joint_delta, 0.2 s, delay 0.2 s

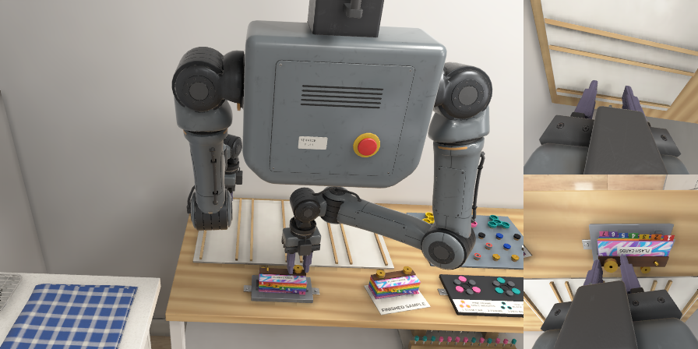R joints -12 13 -52 109 -44 -92 -93, 152 5 838, 0 0 -100, -18 98 0, 35. L joints 3 -2 4 91 -32 -94 -62, 441 219 849, 0 0 -100, -100 0 0, 47. Torso joints 558. Base. Camera -809 143 1692, 86 -2 -51, 0 -100 5

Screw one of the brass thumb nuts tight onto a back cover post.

R496461549477293489192480
